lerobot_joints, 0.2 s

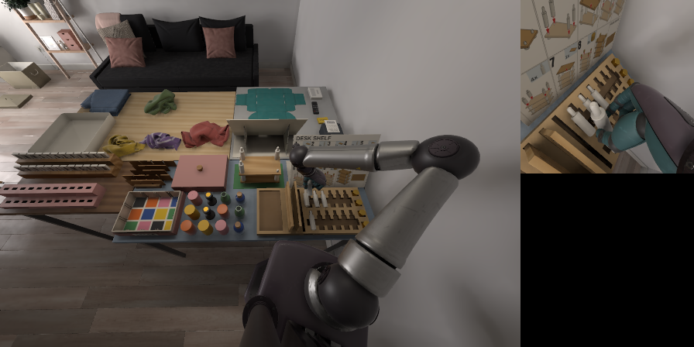R joints 17 62 61 110 97 -84 -40, 443 112 160, -20 3 -98, 51 -85 -13, 10, tips 15 29 124, 15 62 125, 7 45 63, -10 43 56, -22 42 51. Torso joints 797. Camera 7 181 869, 49 20 -84, 38 -92 0
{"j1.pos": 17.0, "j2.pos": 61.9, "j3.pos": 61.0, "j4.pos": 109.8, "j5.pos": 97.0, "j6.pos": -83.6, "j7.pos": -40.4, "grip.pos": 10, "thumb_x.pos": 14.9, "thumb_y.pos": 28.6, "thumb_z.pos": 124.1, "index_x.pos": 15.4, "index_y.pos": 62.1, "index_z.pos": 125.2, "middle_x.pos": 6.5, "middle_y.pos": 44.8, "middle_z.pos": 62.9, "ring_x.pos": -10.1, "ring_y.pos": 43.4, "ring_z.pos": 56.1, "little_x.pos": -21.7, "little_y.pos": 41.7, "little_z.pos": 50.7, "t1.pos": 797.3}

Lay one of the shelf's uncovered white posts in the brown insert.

{"j1.pos": 18.2, "j2.pos": 65.8, "j3.pos": 56.1, "j4.pos": 109.5, "j5.pos": 101.3, "j6.pos": -87.4, "j7.pos": -45.8, "grip.pos": 0, "thumb_x.pos": 16.1, "thumb_y.pos": 41.9, "thumb_z.pos": 120.7, "index_x.pos": 17.8, "index_y.pos": 47.3, "index_z.pos": 120.3, "middle_x.pos": 6.5, "middle_y.pos": 44.3, "middle_z.pos": 63.2, "ring_x.pos": -10.4, "ring_y.pos": 42.8, "ring_z.pos": 56.0, "little_x.pos": -21.2, "little_y.pos": 41.3, "little_z.pos": 50.9, "t1.pos": 797.3}
